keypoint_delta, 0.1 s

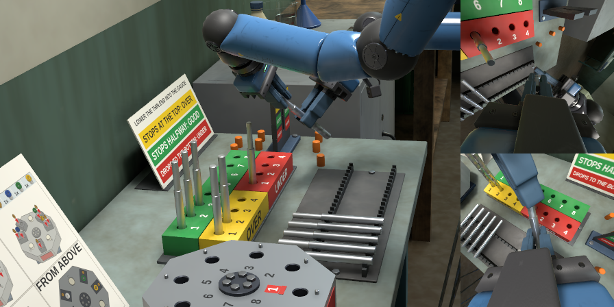R 113 529 1477, -65 71 -27, -39 -1 92, 14. L 65 477 1457, 45 76 46, 42 -64 64, 12. Base. Camera 681, -3 37 93, 100 8 0

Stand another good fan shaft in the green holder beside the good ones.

R500499500508501482492500519 L501500500498503497502498503 B500500500
